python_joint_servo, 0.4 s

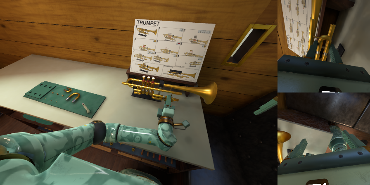R joints 90 79 -66 125 -130 133 -122, 360 -360 240, -1 0 -100, -87 -50 1, 110. L joints 41 4 -82 92 -25 -100 27, 502 -52 99, 100 0 -1, -1 0 -100, 37. Torso joints 330. Base. Head 15 48. Camera 145 20 525, 65 17 -74, 26 -97 0
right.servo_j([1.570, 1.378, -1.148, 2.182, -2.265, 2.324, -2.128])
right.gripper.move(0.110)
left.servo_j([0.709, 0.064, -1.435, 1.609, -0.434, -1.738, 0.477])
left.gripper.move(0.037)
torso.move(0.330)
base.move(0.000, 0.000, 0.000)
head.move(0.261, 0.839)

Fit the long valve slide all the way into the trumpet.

right.servo_j([1.572, 1.376, -1.148, 2.184, -2.266, 2.327, -2.126])
left.servo_j([0.703, 0.113, -1.430, 1.655, -0.439, -1.731, 0.475])
left.gripper.move(0.029)
head.move(0.258, 0.839)
